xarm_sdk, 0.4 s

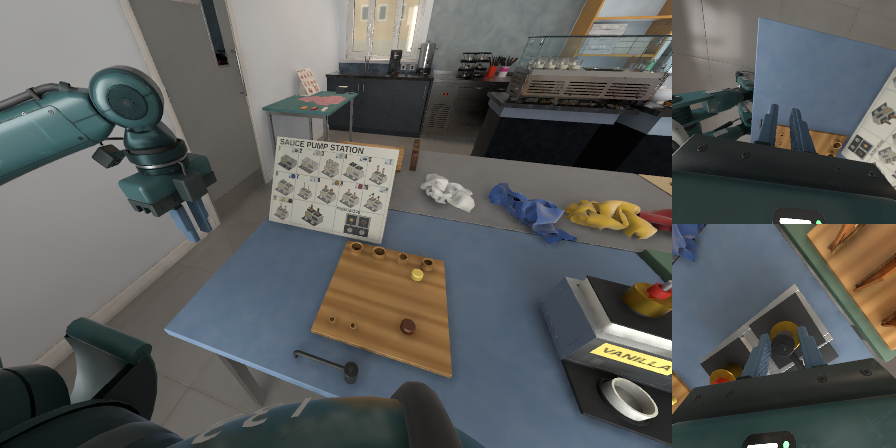R 493 -583 219, 31 -16 -94, -46 -89 0, 38. L 327 352 261, 0 0 -100, 100 -4 0, 17. Base. Camera 111 26 520, 74 24 -63, 30 -95 0
right.set_servo_cartesian([492.9, -582.9, 218.8, -179.9, -20.0, -27.2])
right.set_gripper_position(290)
left.set_servo_cartesian([326.9, 352.1, 260.6, -180.0, 0.1, 87.8])
left.set_gripper_position(135)
base.move(0.0, 0.0, 0.0)

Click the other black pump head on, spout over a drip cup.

right.set_servo_cartesian([484.2, -558.3, 263.9, -181.4, -19.3, -23.7])
left.set_servo_cartesian([326.9, 352.2, 260.5, -180.0, 0.1, 87.8])
base.move(0.1, 0.1, 0.0)
